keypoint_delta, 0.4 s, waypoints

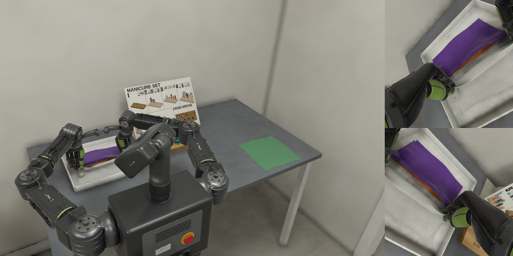R -297 915 1244, 18 95 -24, -56 30 77, 0, tips 16 39 125, 22 51 126, 3 48 126, -12 47 122, -28 49 110. L -474 913 1136, 12 96 -25, 43 -28 -86, 0, tips 16 -39 125, 23 -50 126, 4 -49 125, -13 -47 122, -28 -49 109. Base. Camera 967, 2 51 86, 100 -5 0

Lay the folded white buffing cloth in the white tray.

R489516518506496491506498491t502525490i498486494m501493496r500501500l500500500 L490515517504497494505499494t501478491i496513494m501505497r500499500l500499500 B500500500
